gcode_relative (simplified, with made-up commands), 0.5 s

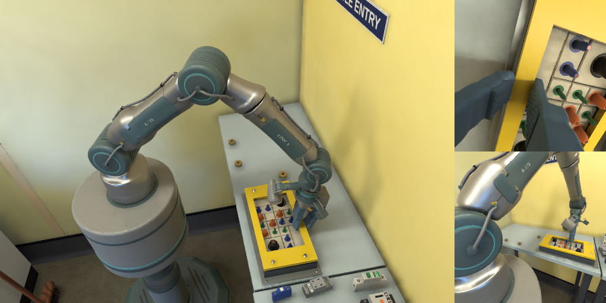R 446 -358 54, -17 6 -98, -93 32 18, 20. Base. Camera 40 -889 973, 27 69 -67, 89 -45 -11

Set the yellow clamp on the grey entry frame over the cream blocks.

G91 G1 X-0.6 Y-0.2 Z-4.5 A0.0 B0.0 C0.0 S0.0
